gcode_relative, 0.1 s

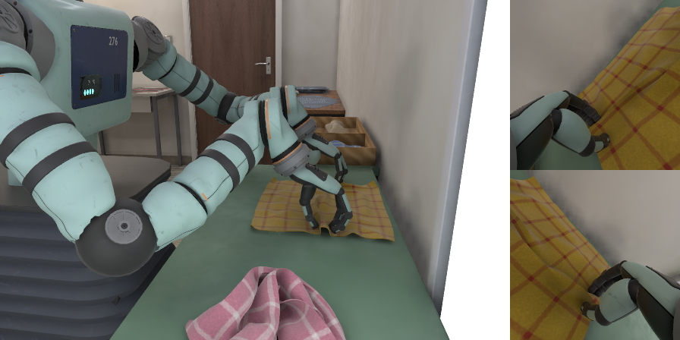R 507 -48 12, 0 0 -100, 100 -3 0, 18, tips 14 28 102, 17 56 104, 3 60 104. L 516 181 12, 0 0 -100, -100 4 0, 21, tips 13 -25 103, 17 -57 105, 3 -61 104. Base. Camera 489 -668 297, -15 95 -29, 99 15 -1

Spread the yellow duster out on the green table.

T1 G91 G1 X0.0 Y0.0 Z1.1 A0.0 B-0.2 C0.0 S20.4
T2 G91 G1 X0.1 Y0.0 Z0.9 A0.0 B-0.2 C0.0 S40.0
T2 M100 (thumb) -0.2 1.2 0.1
T2 M100 (index) 0.5 -2.6 0.3
T2 M100 (middle) 0.0 -2.1 0.2
